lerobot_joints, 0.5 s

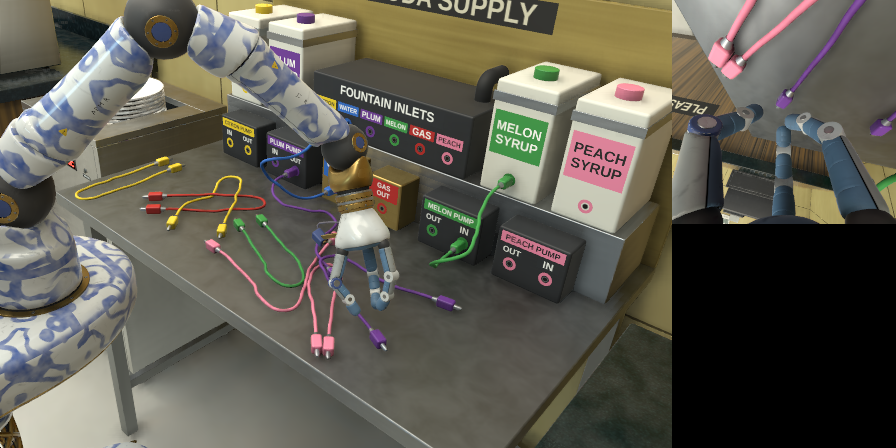R joints 42 38 8 96 -48 49 22, 415 -409 67, -18 -47 -86, 91 -42 4, 21, tips 0 -35 146, 8 5 147, -9 5 147. Torso joints 475. Base. Camera -226 -868 648, 66 57 -49, 67 -74 4
{"j1.pos": 41.5, "j2.pos": 37.7, "j3.pos": 7.5, "j4.pos": 95.9, "j5.pos": -47.5, "j6.pos": 48.7, "j7.pos": 22.3, "grip.pos": 15, "thumb_x.pos": 0.0, "thumb_y.pos": -35.4, "thumb_z.pos": 146.5, "index_x.pos": 8.3, "index_y.pos": 5.1, "index_z.pos": 146.5, "middle_x.pos": -8.8, "middle_y.pos": 4.7, "middle_z.pos": 147.0, "t1.pos": 475.3, "forward.pos": 0.0, "left.pos": 0.0, "turn_left.pos": 0.0}

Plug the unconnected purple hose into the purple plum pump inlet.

{"j1.pos": 39.8, "j2.pos": 39.3, "j3.pos": 7.0, "j4.pos": 94.9, "j5.pos": -48.6, "j6.pos": 48.8, "j7.pos": 24.0, "grip.pos": 15, "thumb_x.pos": 0.0, "thumb_y.pos": -35.4, "thumb_z.pos": 146.2, "index_x.pos": 9.2, "index_y.pos": 4.4, "index_z.pos": 146.7, "middle_x.pos": -9.1, "middle_y.pos": 5.6, "middle_z.pos": 147.7, "t1.pos": 475.4, "forward.pos": 0.1, "left.pos": -0.1, "turn_left.pos": 0.0}
